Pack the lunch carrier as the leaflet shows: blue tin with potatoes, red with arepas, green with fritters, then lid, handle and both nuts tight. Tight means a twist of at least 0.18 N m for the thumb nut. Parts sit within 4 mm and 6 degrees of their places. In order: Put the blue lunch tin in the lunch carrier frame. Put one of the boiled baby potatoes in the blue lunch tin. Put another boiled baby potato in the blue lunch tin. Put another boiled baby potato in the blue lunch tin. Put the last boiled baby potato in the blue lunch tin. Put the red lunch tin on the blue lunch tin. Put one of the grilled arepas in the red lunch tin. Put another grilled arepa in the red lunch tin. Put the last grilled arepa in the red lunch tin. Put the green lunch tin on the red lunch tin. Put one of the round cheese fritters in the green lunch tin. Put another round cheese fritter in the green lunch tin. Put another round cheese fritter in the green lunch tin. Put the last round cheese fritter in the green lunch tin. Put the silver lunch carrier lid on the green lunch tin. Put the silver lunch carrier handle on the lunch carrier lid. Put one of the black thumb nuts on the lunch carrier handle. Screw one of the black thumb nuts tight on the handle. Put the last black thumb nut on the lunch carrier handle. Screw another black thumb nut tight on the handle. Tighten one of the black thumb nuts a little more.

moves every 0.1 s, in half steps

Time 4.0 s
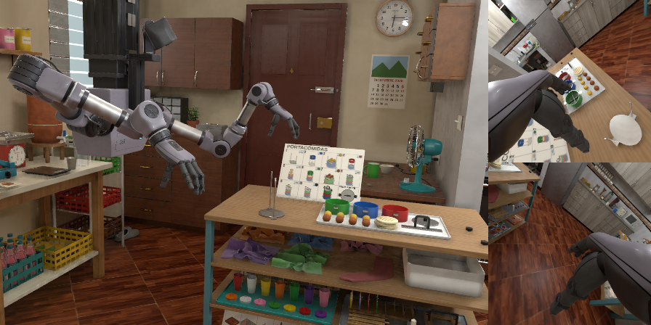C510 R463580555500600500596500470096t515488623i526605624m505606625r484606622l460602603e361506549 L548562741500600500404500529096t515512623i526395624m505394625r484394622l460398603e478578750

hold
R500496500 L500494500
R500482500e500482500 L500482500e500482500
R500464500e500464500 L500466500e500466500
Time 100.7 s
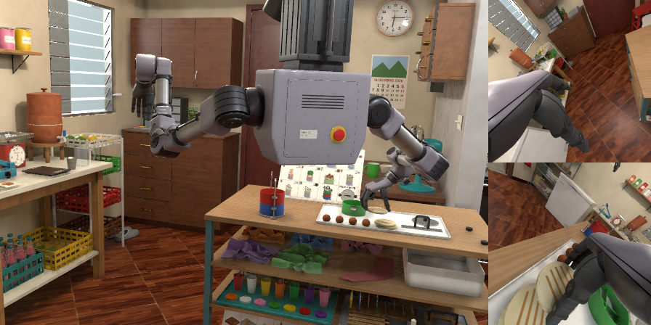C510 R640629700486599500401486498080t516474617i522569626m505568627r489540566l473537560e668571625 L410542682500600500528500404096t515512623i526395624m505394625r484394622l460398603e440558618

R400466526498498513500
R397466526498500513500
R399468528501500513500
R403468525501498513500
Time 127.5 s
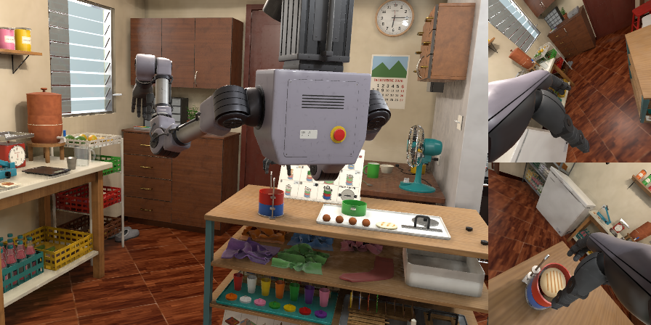C510 R546601722494600501400494495084t515495625i525594625m505593625r489540566l473538560e584583653 L410542682500600500528500404096t515512623i526395624m505394625r484394622l460398603e440558618

R605534475497506501500t500503499
R605532478t500503500
R602532478500504500500t500505501i500497500m500497500l500500499
R605532478500506500500t500502500i500500499m500500501
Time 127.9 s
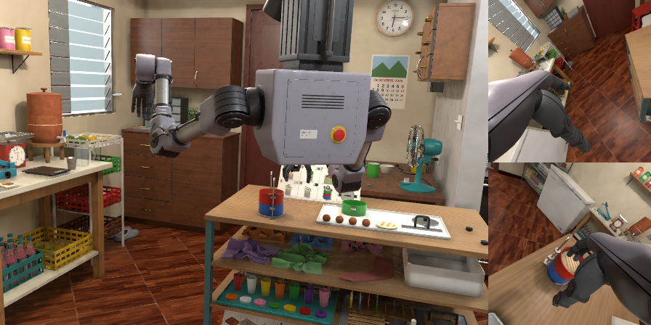C510 R568607717494600501400494498078t515499625i525592626m505593625r489540566l473538560e605590647 L410542682500600500528500404096t515512623i526395624m505394625r484394622l460398603e440558618

R602532475499506502500i500501500m500501500
R603532476499506502500
R605532478
R603532476500504500500
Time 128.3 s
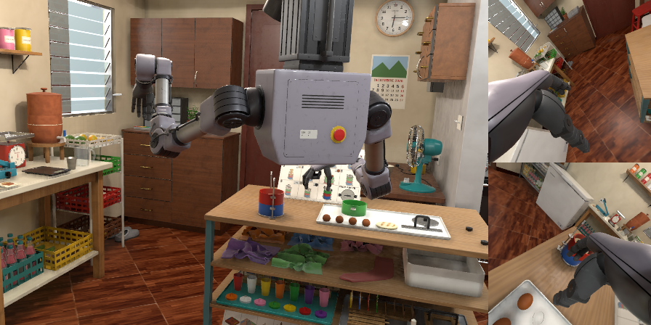C510 R589614712493600501400493502078t515500624i525594626m505594625r489540566l473538559e630591639 L410542682500600500528500404096t515512623i526395624m505394625r484394622l460398603e440558618

R602532478499506502500
R605532475499506502500
R603532476499506502500
R603532476500504500500
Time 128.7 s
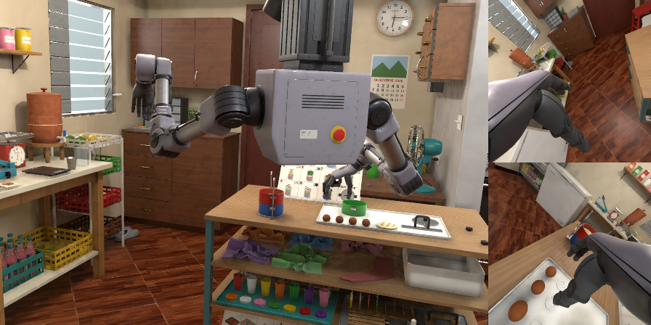C510 R610620707492600501400492506078t515500624i525593626m505594625r489540566l473538559e653584630 L410542682500600500528500404096t515512623i526395624m505394625r484394622l460398603e440558618

R602532478500504500500
R605532478500506500500
R603532476500506500500
R601530477500504500500
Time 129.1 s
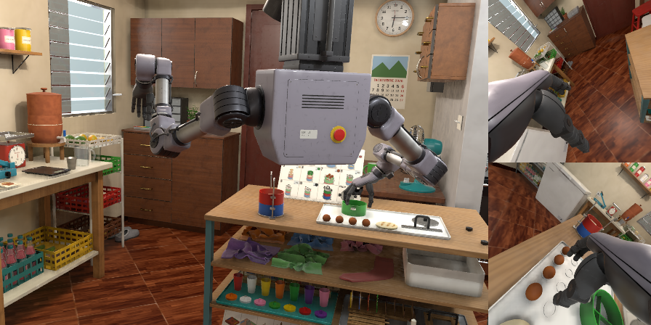C510 R632627702492600501401492510078t515500624i525593626m505594625r489540566l473538559e668572623 L410542682500600500528500404096t515512623i526395624m505394625r484394622l460398603e440558618

R600530479499504502500
R597532479499506502500
R588536481500506500500
R552538487
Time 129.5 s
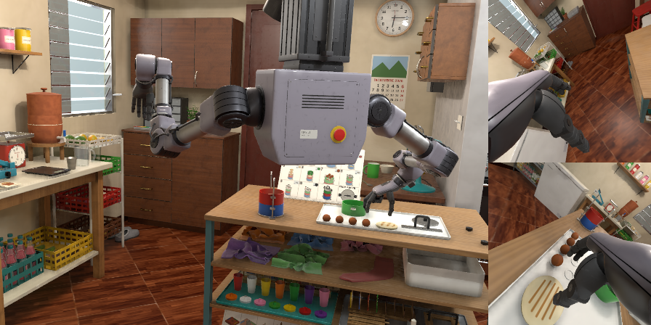C510 R652634697491600501401491514078t515500624i525593626m505594625r489540566l473538559e674565620 L410542682500600500528500404096t515512623i526395624m505394625r484394622l460398603e440558618

R522538493
R504526498
hold
hold
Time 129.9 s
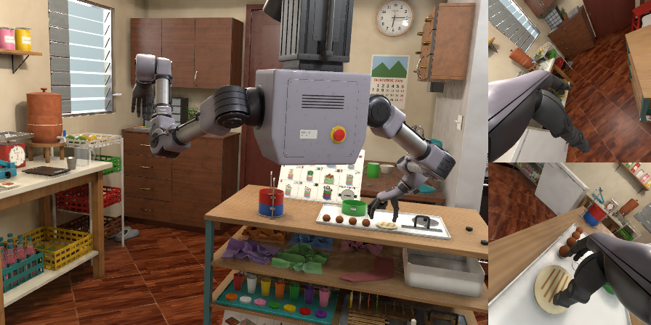C510 R655639696491600501401491514078t515500624i525593626m505594625r489540566l473538559e672568621 L410542682500600500528500404096t515512623i526395624m505394625r484394622l460398603e440558618

hold
Rt500493500i499494500m500493500
Rt501486498i499492500m500491500
Rt502483496i499492500m500492500
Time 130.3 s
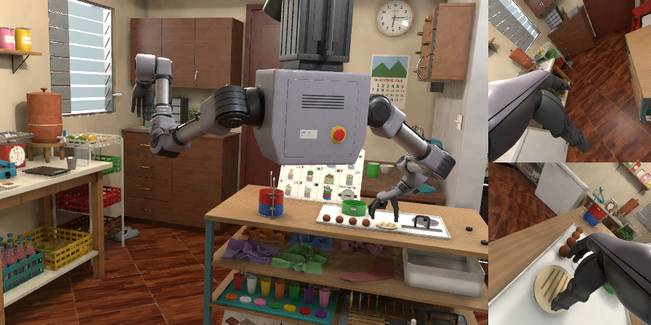C510 R655639697492600501401492514082t515490623i524587626m505586625r489540566l473538559e672568621 L410542682500600500528500404096t515512623i526395624m505394625r484394622l460398603e440558618

Rt501483494
hold
hold
hold
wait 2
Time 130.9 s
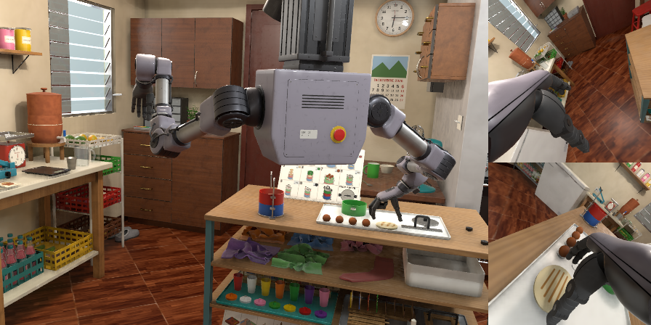C510 R655639697492600501401492514093t516476618i524584626m505584625r489540566l473538559e672568621 L410542682500600500528500404096t515512623i526395624m505394625r484394622l460398603e440558618

R502516501
R502532501
R500538500502500501500
R502530501
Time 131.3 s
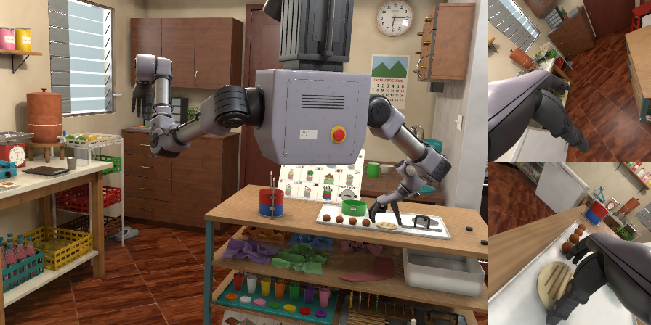C510 R655644697491600501401491514093t516476618i524584626m505584625r489540566l473538559e669572622 L410542682500600500528500404096t515512623i526395624m505394625r484394622l460398603e440558618

R502516501
R500506500
hold
Rt500501500
Rt500503501
Rt500506503
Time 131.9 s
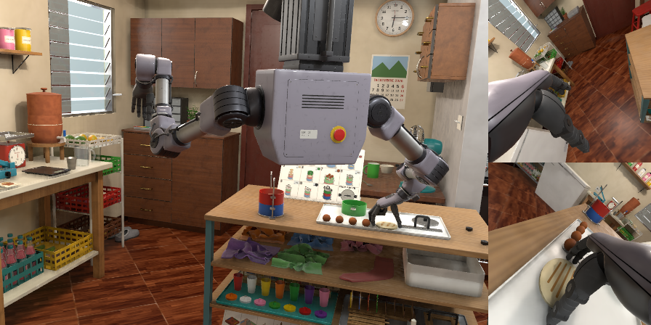C510 R656646697492600502401491514092t516477618i524584626m505584625r489540566l473538559e667573622 L410542682500600500528500404096t515512623i526395624m505394625r484394622l460398603e440558618

Rt501498500i499489500m500491501
Rt501500500i499490500
Rt500497498i499490500m500491500
Rt499496497i499491500m500490499
